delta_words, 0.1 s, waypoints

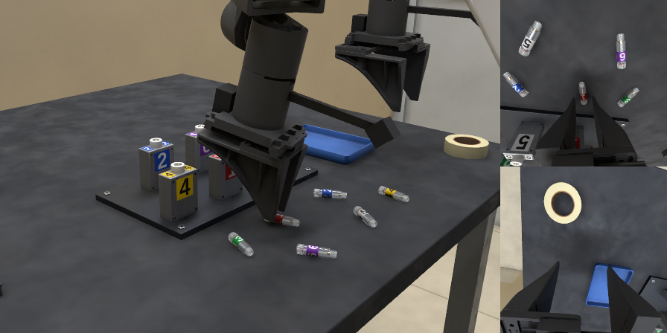R 235 216 845, -2 100 1, -55 0 -83, 75. L 33 275 588, -19 98 9, -42 0 -91, 26. Camera 295, 1 36 93, 100 -2 0

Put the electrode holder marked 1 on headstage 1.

L down 7 tipaway 0
